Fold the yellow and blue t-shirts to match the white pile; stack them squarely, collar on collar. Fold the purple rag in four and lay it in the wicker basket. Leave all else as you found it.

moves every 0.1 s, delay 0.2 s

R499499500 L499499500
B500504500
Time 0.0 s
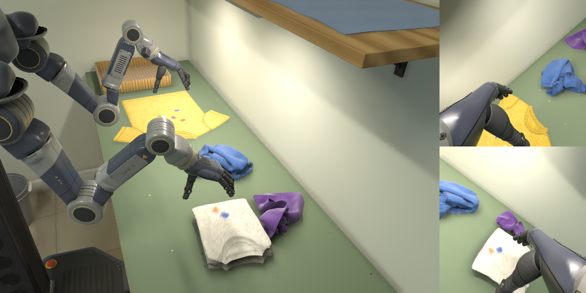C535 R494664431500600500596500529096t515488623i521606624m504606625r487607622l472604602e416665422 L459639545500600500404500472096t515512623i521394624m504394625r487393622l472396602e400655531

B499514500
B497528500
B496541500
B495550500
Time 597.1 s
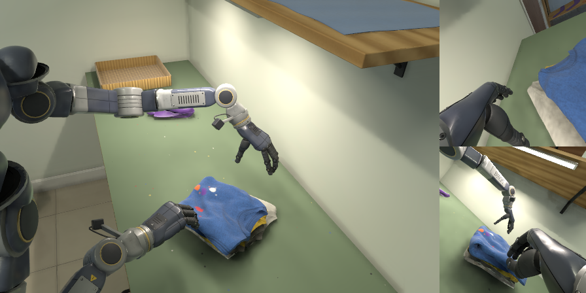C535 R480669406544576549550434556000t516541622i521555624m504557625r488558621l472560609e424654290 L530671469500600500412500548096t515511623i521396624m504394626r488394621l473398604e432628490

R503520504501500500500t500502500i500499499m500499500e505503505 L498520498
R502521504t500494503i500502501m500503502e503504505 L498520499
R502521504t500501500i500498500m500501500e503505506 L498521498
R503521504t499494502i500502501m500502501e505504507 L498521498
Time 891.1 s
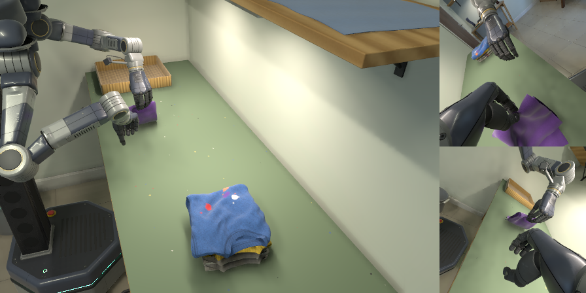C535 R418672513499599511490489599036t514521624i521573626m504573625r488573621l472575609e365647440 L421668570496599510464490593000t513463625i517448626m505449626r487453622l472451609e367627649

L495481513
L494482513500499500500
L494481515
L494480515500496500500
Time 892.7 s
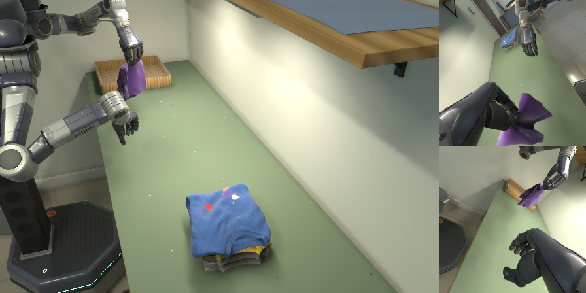C535 R418672513499599511490489599036t514521624i521573626m504573625r488573621l472575609e365646440 L409635603496600505433494574000t513463625i517448626m505449626r487453622l472451609e341615667

L489496526500489500500
L493497515500493500500
L498499505
L500500500
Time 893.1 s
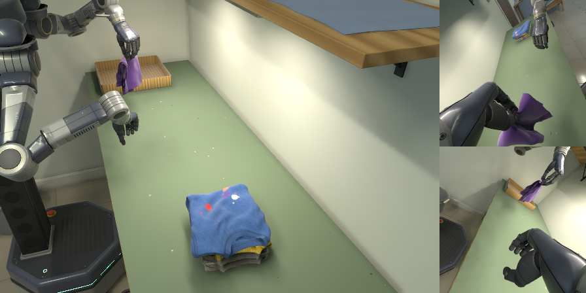C535 R418672513499599511490489599036t514521624i521573626m504573625r488573621l472575609e365647440 L405634614496600503421495561000t513463625i517448626m505449626r487453622l472451609e331617668

hold
hold
hold
hold
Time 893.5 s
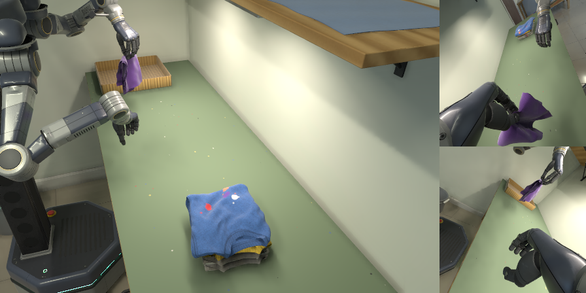C535 R418672513499599511490489599036t514521624i521573626m504573625r488573621l472575609e365647440 L405634615495600503421494560000t513463625i517448626m505449626r487453622l472451609e331617668

hold
hold
L498499502
L494498513500495499500e487498501
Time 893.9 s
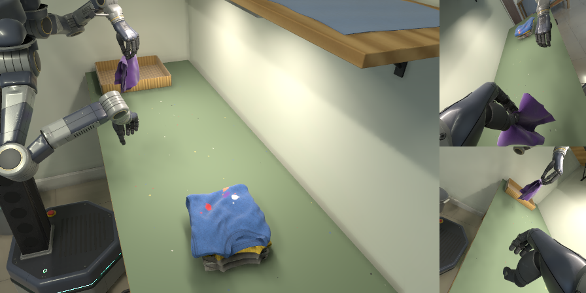C535 R418672513499599511490489599036t514521624i521573626m504573625r488573621l472575609e365647440 L405634615495600504421494560000t513463625i517448626m505449626r487453622l472451609e331617668

L490497525500490499500
L487497530499488499500
L487497531499488499500
L487498531500488499500
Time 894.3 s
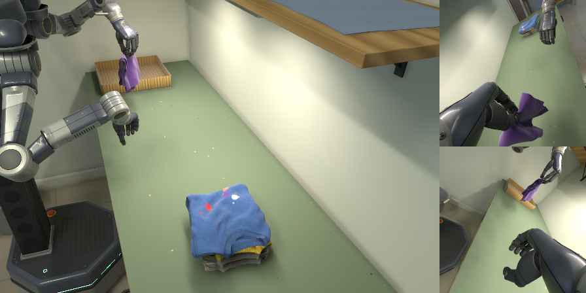C535 R418672513499599511490489599036t514521624i521573626m504573625r488573621l472575609e365647440 L402633622496600503415495552000t513463625i517448626m505449626r487453622l472451609e322618668

L487498531500488499500e474502496
L487498531500488500500e476500496
L487498531500488500500e480502495
L488499530500488499500e480504494
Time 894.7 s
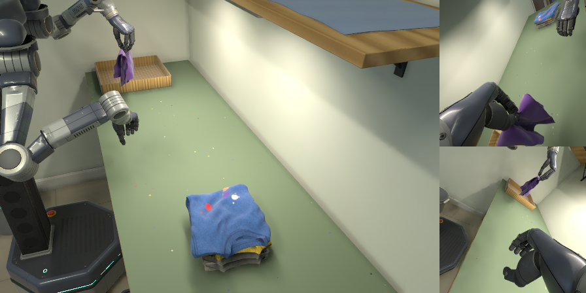C535 R418672513499599511490489599036t514521624i521573626m504573625r488573621l472575609e365647440 L397632636497600501407497536000t513463625i517448626m505449626r487453622l472451609e310619666

L488499529500489499500e481503494
L487499529500489500500e483501495
L487499529500488500500e484501495
L488499528501489499500e486500495
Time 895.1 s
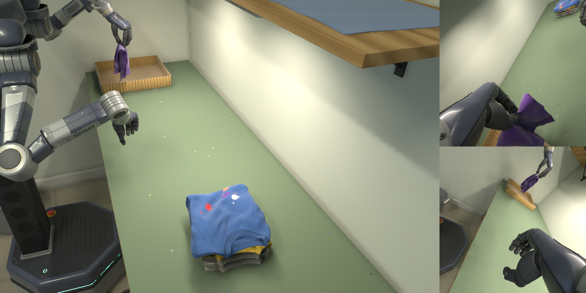C535 R418672513499599511490489599036t514521624i521573626m504573625r488573621l472575609e365647440 L392632650498600500402498518000t513463625i517448626m505449626r487453622l472451609e302621664

L488500528501490499500
L487501528500489500500
L487501527500489500500
L488502526501490500500
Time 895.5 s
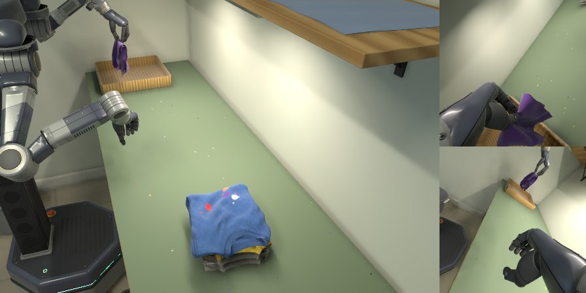C535 R418672513499599511490489599036t514521624i521573626m504573625r488573621l472575609e366647440 L387632663499600500400499501000t513463625i517448626m505449626r487453622l472451609e295622661

L488502527501490500500
L487502527500489500500e489500495
L487503526500489500500e490499495
L487504526501490500500e491502495
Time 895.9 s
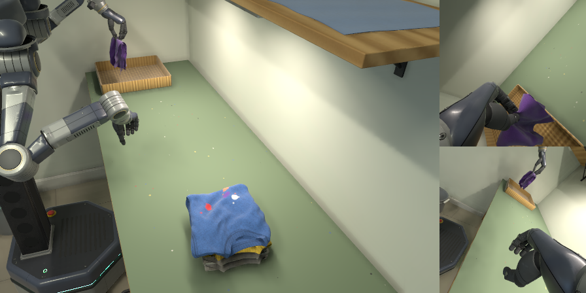C535 R418672513499599511490489599036t514521624i521573626m504573625r488573621l472575609e366647440 L381633676499600500401499485000t513463625i517448626m505449626r487453622l472451609e292622659

L487504526501490499500
L487504526500489499500e501511496
L488503525500490500500e505513497
L490503520500492500500e507512498
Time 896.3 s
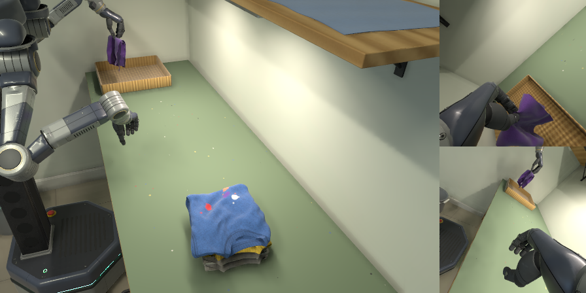C535 R418672513499599511491489599036t514521624i521573626m504573625r488573621l472575609e366647440 L376635688500600500405500469000t513463625i517448626m505449626r487453622l472451609e290625657

L492502514501494500500e507511498
L496501506501497500500e505507499
L498500501
L499499499
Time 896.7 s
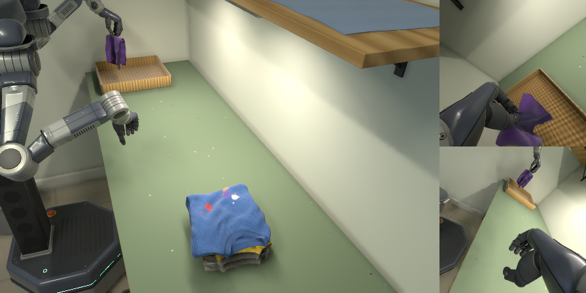C535 R418672513499599511490489599036t514521624i521573626m504573625r488573621l472575609e365647440 L372637696500600500409500458000t513463625i517448626m505449626r487453622l472451609e292629656

hold
hold
hold
hold
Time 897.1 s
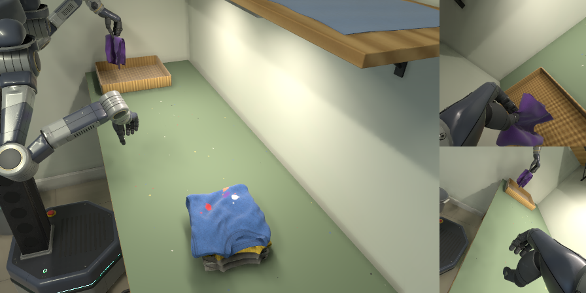C535 R418672513499599511490489599036t514521624i521573626m504573625r488573621l472575609e365647440 L372637696500600500409500458000t513463625i517448626m505449626r487453622l472451609e292629656

L500499498
hold
hold
hold
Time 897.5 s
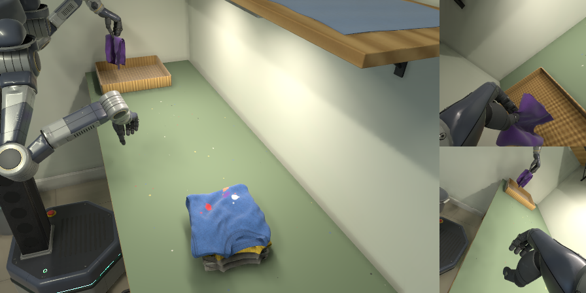C535 R418672513499599511490489599036t514521624i521573626m504573625r488573621l472575609e365647440 L372637696500600500409500458000t513463625i517448626m505449626r487453622l472451609e292629656

hold
hold
hold
hold
hold
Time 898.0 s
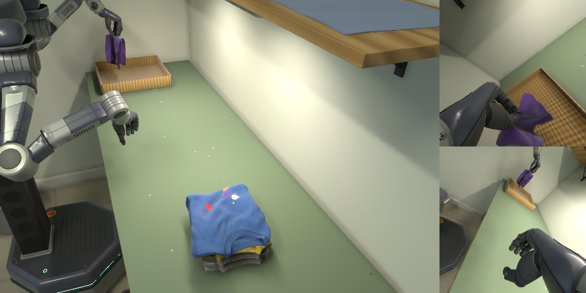C535 R418672513499599511490489599036t514521624i521573626m504573625r488573621l472575609e365647440 L372637696500600500409500458000t513463625i517448626m505449626r487453622l472451609e292629656

L496506498e503510496
L493513497e505520491
L492519497e505525487
L491523497e507528484
L493523498e510528483
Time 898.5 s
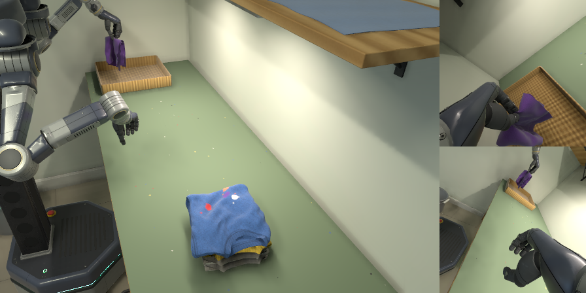C535 R418672513499599511490489599036t514521624i521573626m504573625r488573621l472575609e366647440 L371641695500600500409500458000t513463625i517448626m505449626r487453622l472451609e294637652

L496521499e512524485
L499520499e513521487
L500518499e512518488
L500515500e508512491
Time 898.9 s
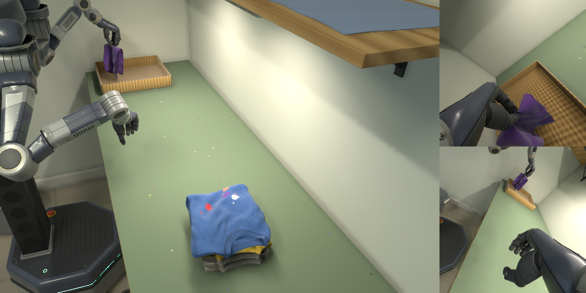C535 R418672513499599511490489599036t514521624i521573626m504573625r488573621l472575609e366647440 L368651695500600500409500458000t513463625i517448626m505449626r487453622l472451609e299648645

L500513501
L502512501499500501500
L505510502499500502500
L510507504499501503500
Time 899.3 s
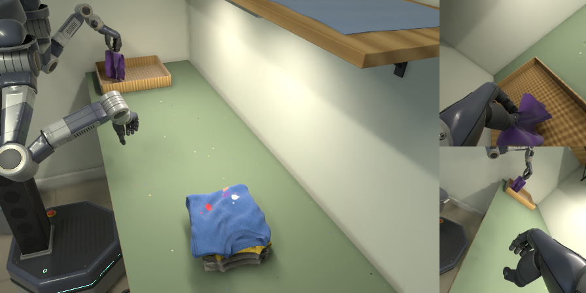C535 R418672513499599511490489599036t514521624i521573626m504573625r488573621l472575609e366647440 L369658695500600500409500458000t513463625i517448626m505449626r487453622l472451609e301652642

L513506505499501503500
L514506506499501503500
L514506506499500503500
L514506505499500502500
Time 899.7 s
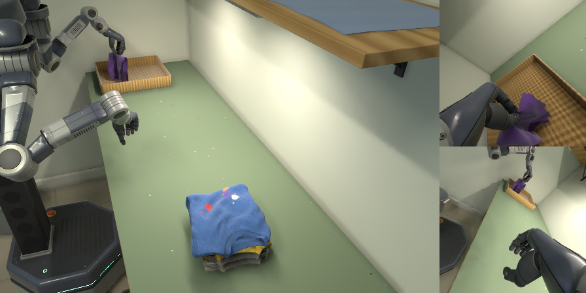C535 R418672513499599511490489599036t514521624i521573626m504573625r488573621l472575609e366647440 L374662697495600498409495459000t513463625i517448626m505449626r487453622l472451609e305650646

L513506504499501502500
L512506505499501503500
L512506505499500503500
L513506504500500503500
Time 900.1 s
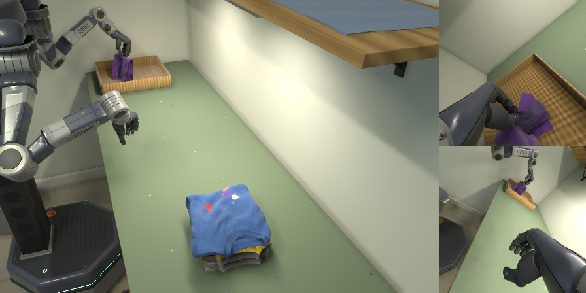C535 R418672513499599511490489599036t514521624i521573626m504573625r488573621l472575609e365647440 L380665700491599496409490460000t513463625i517448626m505449626r487453622l472451609e309647650

L513505504500501502500
L510503504499501502500
L506502502
L503500501
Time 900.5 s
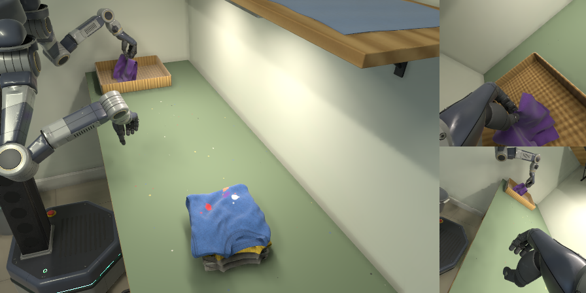C535 R418672513499599511490489599036t514521624i521573626m504573625r488573621l472575609e365647440 L386668702486599494409485461000t513463625i517448626m505449626r487453622l472451609e314645654

hold
L499499499
hold
hold
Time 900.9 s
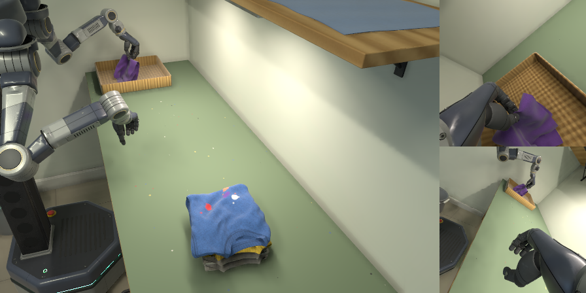C535 R418672513499599511490489599036t514521624i521573626m504573625r488573621l472575609e365647440 L387669703486599494409484462000t513463625i517448626m505449626r487453622l472451609e315644654

hold
L502500500
L505501502499500501500
L509503503499500502500
L511505504e508492507
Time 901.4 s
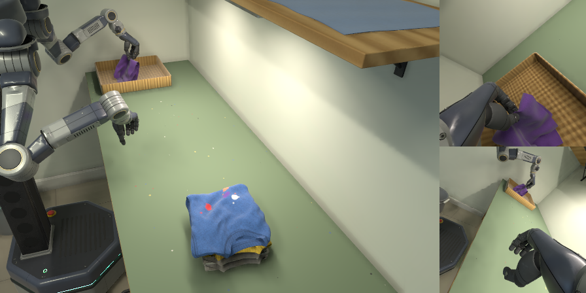C535 R418672513499599511490489599036t514521624i521573626m504573625r488573621l472575609e365647440 L388669703485599494409484462000t513463625i517448626m505449626r487453622l472451609e316644655

L511505504500500502500
L510505504499500502500
L511506504499500502500
L511506504
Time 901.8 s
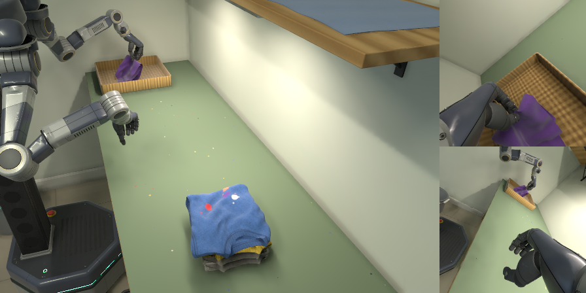C535 R418672513499599511490489599036t514521624i521573626m504573625r488573621l472575609e365647440 L392671705482598492410480462000t513463625i517448626m505449626r487453622l472451609e320640657

L510506503500500501500
L509506503500500502500
L509507504
L509508504500500501500
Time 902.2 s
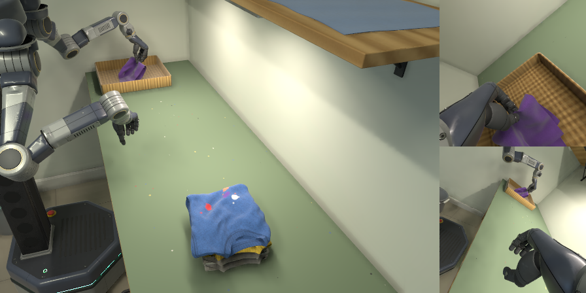C535 R418672513499599511490489599036t514521624i521573626m504573625r488573621l472575609e365647440 L397675707479597491410478462000t513463625i517448626m505449626r487453622l472451609e325638659

L509508503
L509508503500500501500
L509508503
L508508503500500501500
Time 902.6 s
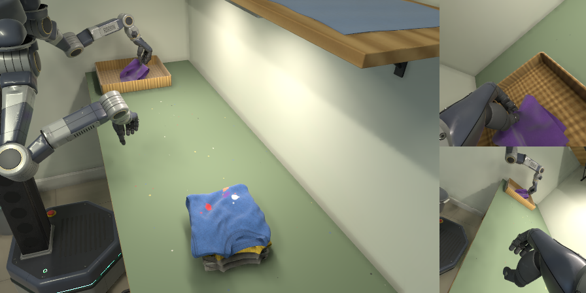C535 R418672513499599511490489599036t514521624i521573626m504573625r488573621l472575609e365647440 L402679708478597491411476462000t513463625i517448626m505449626r487453622l472451609e330637659

L506507503
L504505502
L501502500
L500500499500500500500
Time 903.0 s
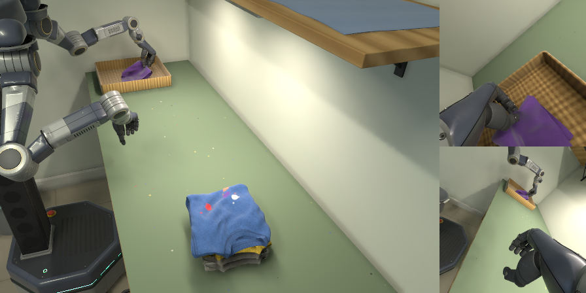C535 R418672513499599511490489599036t514521624i521573626m504573625r488573621l472575609e365647440 L405682710476597490411474463000t513463625i517448626m505449626r487453622l472451609e334636660

hold
hold
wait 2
L500501500
L502503501500499500500
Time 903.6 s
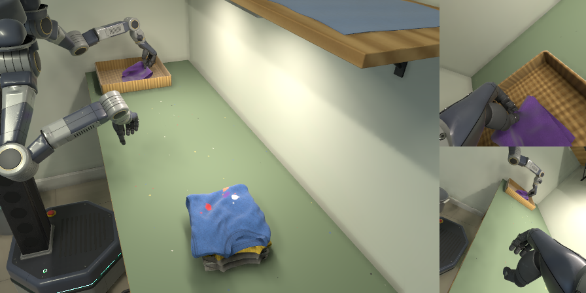C535 R418672513499599511490489599036t514521624i521573626m504573625r488573621l472575609e365647440 L406683710476597490411474463000t513463625i517448626m505449626r487453622l472451609e334636660

L503506501500498500500
L504508502500498500500
L503509502500498500500
L503508501
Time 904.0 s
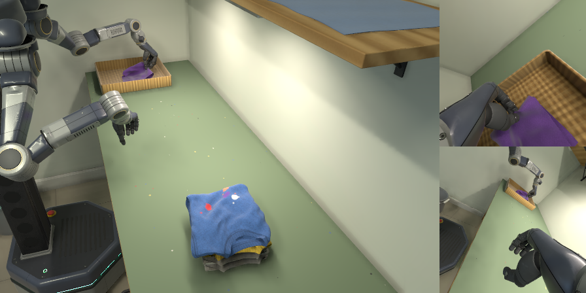C535 R418672513499599511490489599036t514521624i521573626m504573625r488573621l472575609e365647440 L407686711476596489412474461000t513463625i517448626m505449626r487453622l472451609e336635659

L502509501500498499500
L502509501
L501508500501499500500
L501505500
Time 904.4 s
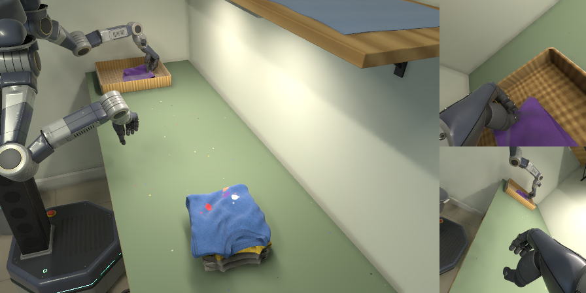C535 R418672513499599511490489599036t514521624i521573626m504573625r488573621l472575609e365647440 L408690712477597489413474459000t513463625i517448626m505449626r487453622l472451609e338636659

L500502500
L499500499
hold
hold
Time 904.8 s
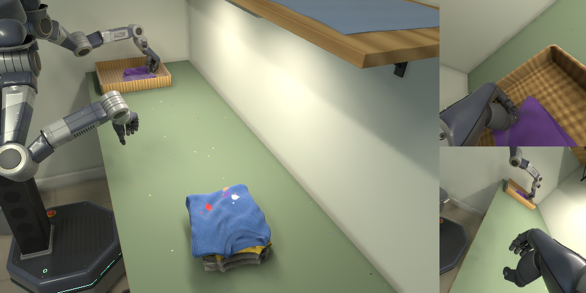C535 R418672513499599511490489599036t514521624i521573626m504573625r488573621l472575609e365647440 L409692712477597489413474458000t513463625i517448626m505449626r487453622l472451609e339636658

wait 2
L499500499500500499500t504479492i502513495m500506497r500499500l500499500
L499499499500500498500t503490496i503504498m499498499r500492500l499494501
L499499499501500497500t502503499i502491500m499490499r500488500l499485501
L499498499502500496500t501508500i502489500m499488500r500486500l500484500
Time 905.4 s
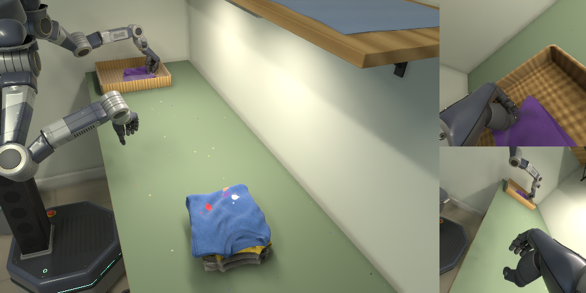C535 R418672513499599511490489599036t514521624i521573626m504573625r488573621l472575609e365647440 L409692712478597489413475458000t514463625i519448626m504448626r487451622l472449609e338637658

L499497500503500495500t500510500i501487499m500489499r500489500
L499498500503500495500t500506500i501493499m500494500l501495499
L500497499502500495500i500497500m500498500
L500496499502500495500
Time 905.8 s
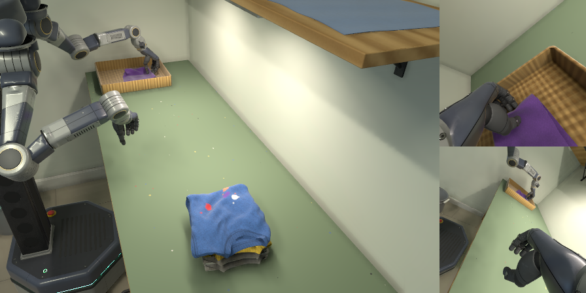C535 R418672513499599511490489599036t514521624i521573626m504573625r488573621l472575609e365647440 L409691712485599493411483457021t515471624i521435625m504435625r487436622l472434609e334640657

L501494499502500496500m500501500
L500493500502500496500i500501500e493502500
L500491500502500496500e492501500
L500489499502500496500
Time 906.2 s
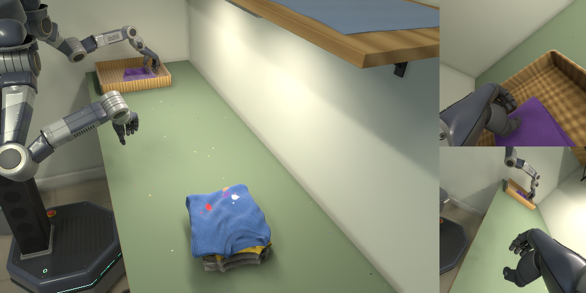C535 R418672513499599511491489599036t514521624i521573626m504573625r488573621l472575609e365647440 L410689712491600496410490457021t515471624i521435625m504435625r487435622l472433609e331642656

L499487499502500496500
L498485498501500497500
L497481497501500498500
L496479496501500498500
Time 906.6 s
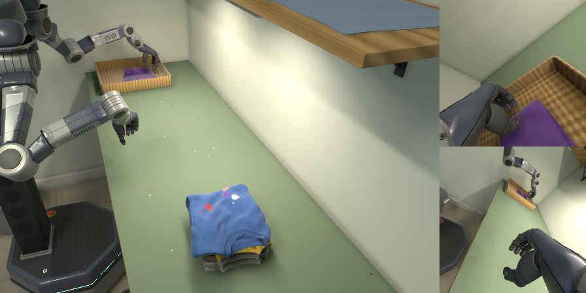C535 R418672513499599511490489599036t514521624i521573626m504573625r488573621l472575609e365647440 L410684712497600498410496457021t515471624i521436625m504436625r487435622l472433609e328643655

L496482496501500498500
L496487497
L498493498500500499500
L499496499
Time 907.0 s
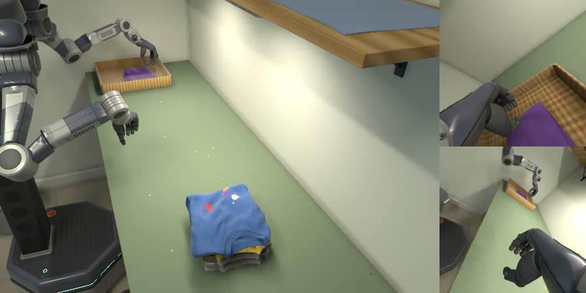C535 R418672513499599511490489599036t514521624i521573626m504573625r488573621l472575609e365647440 L408676711499600500410499456021t515471624i521436625m504436625r487435622l472433609e325644655

L499499499
hold
Lt500505500i500495500m500495500r500495500l500495500
L495500496t500513500i500487500m500487500r500489500l500487500
L489501493t500521500i500479500m500483500r500482500l499479500
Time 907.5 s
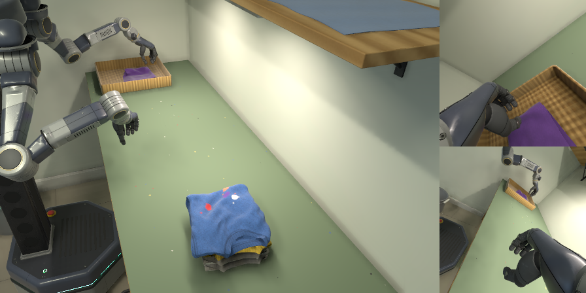C535 R418672513499599511490489599036t514521624i521573626m504573625r488573621l472575609e365647440 L408676711500600500410500457022t515472624i521435625m504435625r487434622l472432609e325644655

L482503492t500520500i500480500m500482500r500485500l500483500
L479505491m500487500r500486500l501490499
L480507491
L482508492l500498499e486508491
